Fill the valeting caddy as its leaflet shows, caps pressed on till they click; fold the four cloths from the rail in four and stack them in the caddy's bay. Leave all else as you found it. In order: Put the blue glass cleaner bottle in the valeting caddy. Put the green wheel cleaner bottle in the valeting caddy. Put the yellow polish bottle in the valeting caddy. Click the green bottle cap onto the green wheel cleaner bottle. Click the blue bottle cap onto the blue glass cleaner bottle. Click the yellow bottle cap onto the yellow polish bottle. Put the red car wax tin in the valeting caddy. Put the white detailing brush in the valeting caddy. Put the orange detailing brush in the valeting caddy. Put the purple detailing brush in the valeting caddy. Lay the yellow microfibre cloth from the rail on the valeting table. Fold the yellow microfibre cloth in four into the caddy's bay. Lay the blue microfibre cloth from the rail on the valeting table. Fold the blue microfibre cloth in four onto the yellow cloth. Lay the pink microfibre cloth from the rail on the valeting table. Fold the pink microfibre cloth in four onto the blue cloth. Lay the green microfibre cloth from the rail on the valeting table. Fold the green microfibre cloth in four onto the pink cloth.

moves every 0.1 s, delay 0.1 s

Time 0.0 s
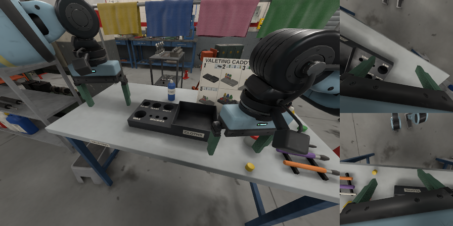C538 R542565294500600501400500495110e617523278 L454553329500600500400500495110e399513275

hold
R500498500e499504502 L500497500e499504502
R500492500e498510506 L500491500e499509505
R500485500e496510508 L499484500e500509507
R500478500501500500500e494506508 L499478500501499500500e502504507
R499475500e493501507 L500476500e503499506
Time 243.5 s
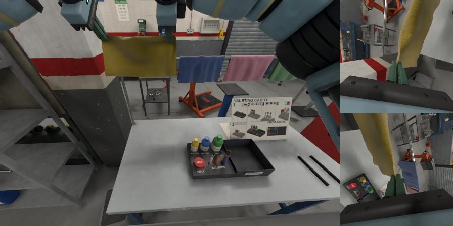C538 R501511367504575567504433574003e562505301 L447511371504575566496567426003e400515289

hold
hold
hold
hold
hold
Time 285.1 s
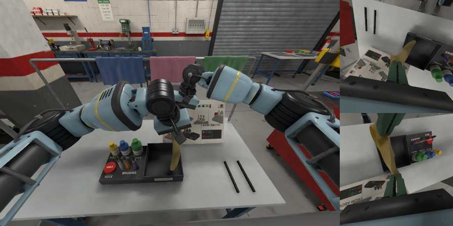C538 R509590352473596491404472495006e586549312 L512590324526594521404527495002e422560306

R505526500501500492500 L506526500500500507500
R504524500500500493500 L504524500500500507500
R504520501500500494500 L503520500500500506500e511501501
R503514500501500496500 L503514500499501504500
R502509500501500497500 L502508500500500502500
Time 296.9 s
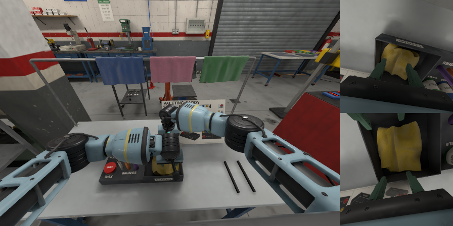C538 R500639355500600493400500495054e559568312 L502639323499598519400500495054e426579302

R499511499500500500495 L497511501
R498515498500500500493 L496515501500500500494
R497517498 L495517501
R497517498500500500494 L495517501500500500494
R498516499 L495516500
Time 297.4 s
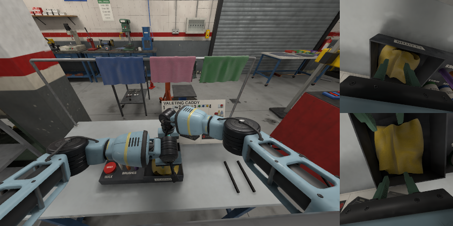C538 R499646354500600493400500495041e557572311 L500646323499598519400499495042e425582300

R499515498 L496514501
R499513499 L497513500
R499512499 L499512500
R499511499 L499511500
R500509500 L500510500
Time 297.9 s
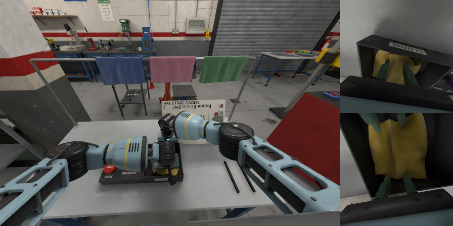C538 R498653354500600493400500495035e554576310 L498653323499598519400500495036e424586298

R500509500 L500509500
R500509500 L501509500
R500509500 L500509500
R500508500 L500508500e501501500
R500506500 L500506500e501499500
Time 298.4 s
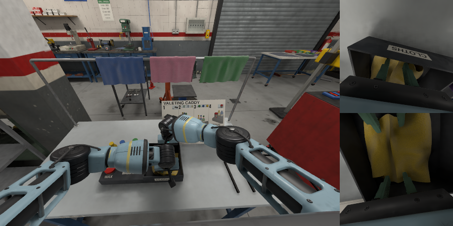C538 R498658354500600493400500495035e552578308 L498658324499598519400500495036e425588297

R500504500 L500504500500500500497
L500502500500500500509
hold
hold
hold
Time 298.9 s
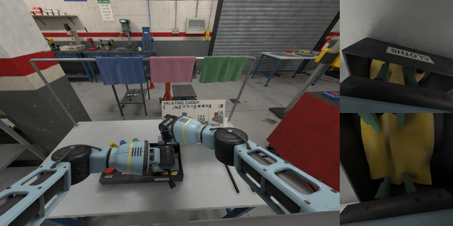C538 R498660354500600493400500495035e551579308 L498660324499598519400500495035e425588297

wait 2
R500500500500500500497 L500500500500500500497
hold
L500500500500500500497
R500500500500500500497
L499500500500500500497
hold
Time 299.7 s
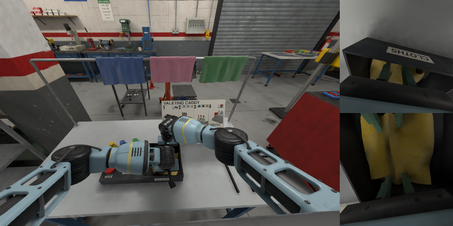C538 R498660354500600493400500495029e551579308 L498660324499598519400500495029e425588297

hold
hold
R500500500500500500497 L500500500500500500497
hold
R500500500500500500497 L500500500500500500497
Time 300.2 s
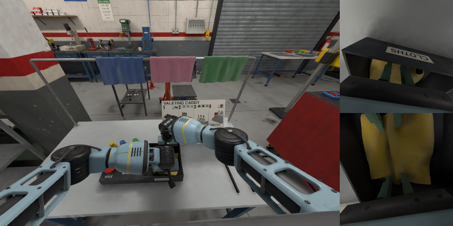C538 R498660354500600493400500495026e551579308 L498660324499598519400500495023e425588297

hold
hold
hold
R500500500500500500497 L500501500500500500497
hold
R500500500500500500497 L500500500500500500497
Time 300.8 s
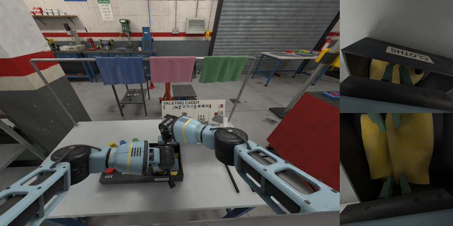C538 R498660354500600493400500495020e551579308 L498660324499598519400500495017e425588297

hold
hold
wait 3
L500500500500500500503
hold
L500500500500500500497
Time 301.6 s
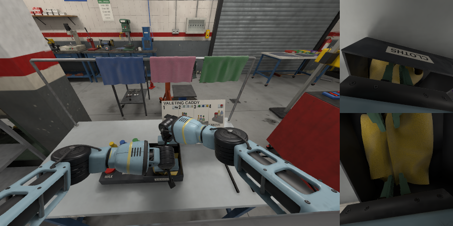C538 R498660354500600493400500495017e551579308 L498660324499598519400500495017e425588297

hold
hold
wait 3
L500500500500500500503
hold
L500500500500500500497
